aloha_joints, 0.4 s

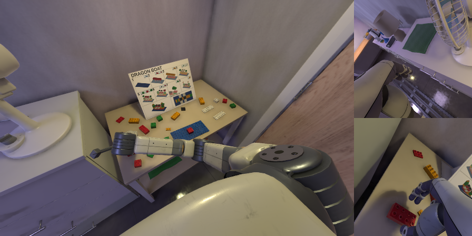R joints 35 8 -59 107 1 -102 63, 489 26 51, 0 0 -100, 100 -8 0, 51, tips 15 14 124, 23 79 125, 7 80 125, -10 40 66, -22 39 59. L joints -4 143 56 115 124 -115 112, 323 242 522, -5 4 -100, -45 -89 -2, 96, tips 15 12 123, 21 -106 124, 4 -106 125, -13 -107 122, -28 -104 102. Torso joints 631. Base. Head -29 48. Camera 119 -39 601, 58 -33 -74, -49 -87 0
[-0.069, 2.500, 0.976, 2.005, 2.157, -2.012, 1.952, 1.00, 0.015, 0.012, 0.123, 0.021, -0.106, 0.124, 0.004, -0.106, 0.125, -0.013, -0.107, 0.122, -0.028, -0.104, 0.102, 0.614, 0.141, -1.024, 1.875, 0.024, -1.777, 1.099, 0.53, 0.015, 0.014, 0.124, 0.023, 0.079, 0.125, 0.007, 0.080, 0.125, -0.010, 0.040, 0.066, -0.022, 0.039, 0.059, 0.631, 0.000, 0.000, 0.000, -0.511, 0.840]

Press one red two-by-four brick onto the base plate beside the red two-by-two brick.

[-0.069, 2.500, 0.976, 2.006, 2.157, -2.012, 1.952, 1.00, 0.015, 0.012, 0.123, 0.021, -0.106, 0.124, 0.004, -0.106, 0.125, -0.013, -0.107, 0.122, -0.028, -0.104, 0.102, 0.581, 0.154, -1.039, 1.845, 0.001, -1.719, 1.112, 0.41, 0.015, 0.019, 0.124, 0.023, 0.074, 0.125, 0.007, 0.075, 0.125, -0.010, 0.040, 0.066, -0.022, 0.039, 0.059, 0.631, 0.000, 0.000, 0.000, -0.509, 0.840]
